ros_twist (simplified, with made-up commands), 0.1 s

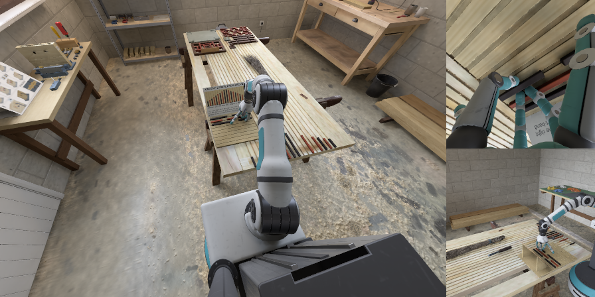R 719 -184 777, 0 1 -100, 100 -1 0, 17, tips 0 -18 146, 113 -36 129, 10 13 145, -10 12 146, -112 -36 130. Base. Head -15 56. Camera 11 168 1538, 54 -14 -83, -26 -97 0

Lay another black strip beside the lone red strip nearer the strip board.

twist: {linear: {x: 0.000, y: 0.000, z: 0.000}, angular: {x: 0.00, y: 0.00, z: 0.00}}
gripper: {position: 0.020}
thumb: {thumb_x: 0.000, thumb_y: 0.000, thumb_z: 0.000}
index: {index_x: 0.000, index_y: 0.000, index_z: 0.000}
middle: {middle_x: 0.000, middle_y: 0.000, middle_z: 0.000}
ring: {ring_x: 0.000, ring_y: 0.000, ring_z: 0.000}
little: {little_x: 0.000, little_y: 0.000, little_z: 0.000}
cmd_vel: {linear: {x: 0.000, y: 0.000}, angular: {z: 0.00}}
head: {pan: 0.00, tilt: 0.00}
